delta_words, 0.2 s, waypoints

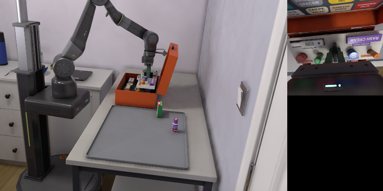R 62 528 1616, 0 100 0, -11 0 -99, 13. Camera 1511, 2 38 92, 100 -6 0

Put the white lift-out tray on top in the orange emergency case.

R right 2 down 8 away 14 tipaway 0 close 5
